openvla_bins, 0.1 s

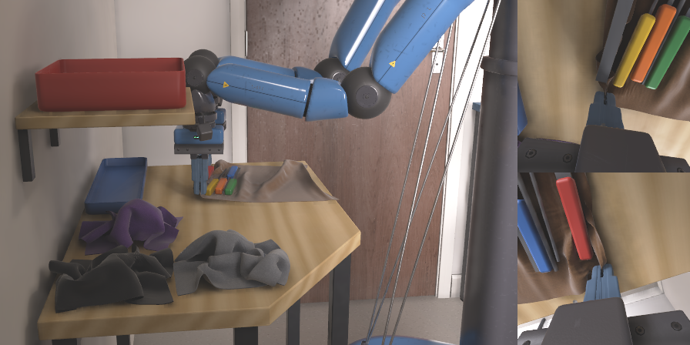R -126 -28 1541, 0 96 27, -100 -2 8, 2. L -117 29 1304, 0 96 27, 100 0 2, 2. Base. Camera 402, 0 -96 -27

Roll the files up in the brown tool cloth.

124 125 128 128 125 129 8 129 125 127 128 128 128 8 128 128 128
